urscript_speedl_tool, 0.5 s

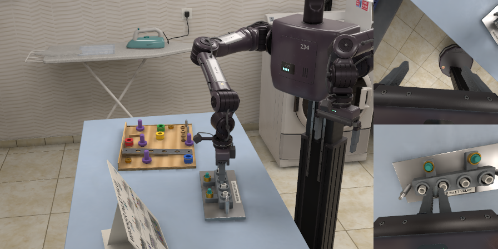R 109 890 1504, 0 100 1, 5 -1 100, 11. L 432 665 1315, 0 100 0, -67 0 74, 110. Base. Camera 1861, -1 42 91, 100 2 0

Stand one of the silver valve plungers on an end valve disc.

speedl(in_tool([-0.025, -0.069, 0.016, 0.00, 0.00, 0.00]), a=5) # right
rq_move(239) # right
speedl(in_tool([0.000, 0.001, 0.000, 0.00, 0.00, 0.00]), a=5) # left
rq_move(0) # left
set_base([0.000, 0.000, 0.000])
